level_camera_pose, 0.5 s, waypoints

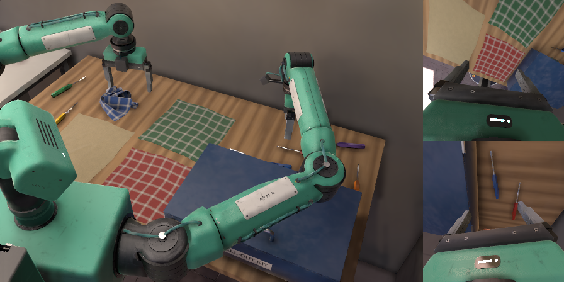R 248 859 971, -3 99 -16, 16 17 97, 110. L -239 722 994, 0 100 0, 99 0 -16, 110. Base. Camera 1041, 0 69 72, 100 -1 0
R562715493497599484516517597110 L440680498500600500599500484110 B500500500

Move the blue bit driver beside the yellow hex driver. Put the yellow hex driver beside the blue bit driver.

R562718492497599484516517597099 L429685503500600500599500484100
